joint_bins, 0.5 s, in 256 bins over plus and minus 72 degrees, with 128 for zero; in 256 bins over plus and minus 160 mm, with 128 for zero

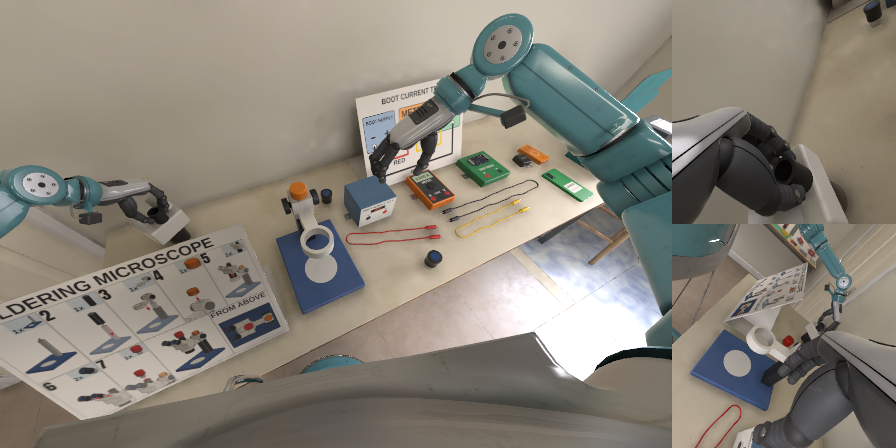R joints 74 50 -54 99 106 -85 -47, 456 -196 290, 0 0 -100, -5 100 0, 61, tips 15 9 124, 21 85 125, 4 85 125. L joints 61 61 -62 77 87 -47 -20, 566 391 137, 0 0 -100, -88 47 0, 24, tips 13 -26 124, 22 -65 125, 4 -65 125. Torso joints 323. Base. Camera 134 -12 608, 56 -9 -82, -16 -99 0

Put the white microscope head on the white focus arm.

128 128 128 128 128 128 128 163 128 128 128 128 128 128 128 128 128 127 130 125 141 92 129 185 25 128 128 128 128 128 128 128 128 128 128 128 128 128
